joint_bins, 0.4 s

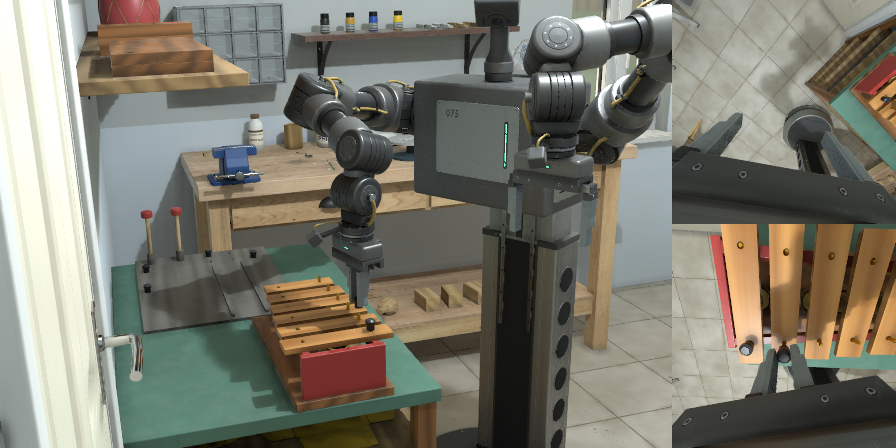R joints 103 -5 -112 78 -70 17 8, 537 13 162, 0 0 -100, -24 -97 0, 18. L joints -38 140 43 100 -76 35 138, 499 389 364, 0 0 -100, 0 -100 0, 110. Torso joints 724. Base. Camera 1559 967 740, -68 -67 -29, -70 72 -3

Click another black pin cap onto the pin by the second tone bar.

126 128 127 128 129 126 128 0 128 128 128 128 128 128 128 255 128 128 128 128
